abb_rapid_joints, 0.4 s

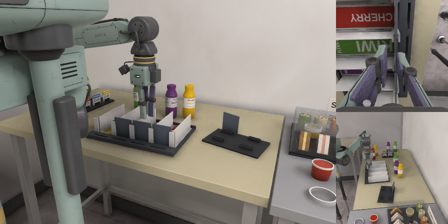R joints -57 107 57 137 -126 -99 2, 480 -81 962, 0 0 -100, -100 -2 0, 16. Torso joints 593. Base. Camera -177 -479 1241, 84 41 -34, 44 -90 1
MoveAbsJ [-57.3,107.0,57.0,136.7,-125.7,-98.5,1.6], vmax, fine, tool0;
g_MoveTo 16.0;
Set_torso [593.1];
Set_base [0.0,0.0,0.0];

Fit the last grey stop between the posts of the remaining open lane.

MoveAbsJ [-40.9,111.5,65.2,120.3,-121.3,-98.9,10.1], vmax, fine, tool0;
